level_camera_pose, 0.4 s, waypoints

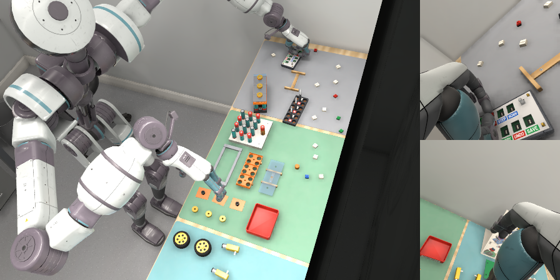R -184 1150 640, 0 100 0, 84 0 -54, 119, tips 21 -14 152, 30 130 154, 6 130 155. L 225 1535 1532, 7 99 11, -91 2 41, 0, tips 25 -47 133, 29 -69 135, 9 -55 81. Base. Camera 1558, -11 82 57, 99 14 0
R454787410500600500584500446119t500500500i500500500m500500500 L556884633507599511409502541000t500500500i500500500m500500500 B500500500

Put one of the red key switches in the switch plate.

R455787410500600500584500446119 L556885633507599511409502541000t501486493i501513493m500500499
